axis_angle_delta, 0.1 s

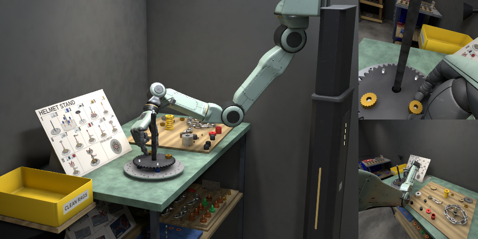R 487 477 65, -32 12 -94, 25 97 3, 14, tips 18 33 148, 21 78 150, 8 54 75, -14 52 67. Camera -607 2163 763, 48 -84 -27, -87 -49 0

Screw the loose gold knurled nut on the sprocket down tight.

position: 0.0 0.0 0.0; rotation: 0.03 0.02 1.00 16.0; gripper: 1.4; thumb: -0.1 0.0 0.0; middle: 0.0 0.0 0.0; ring: 0.0 0.0 0.0
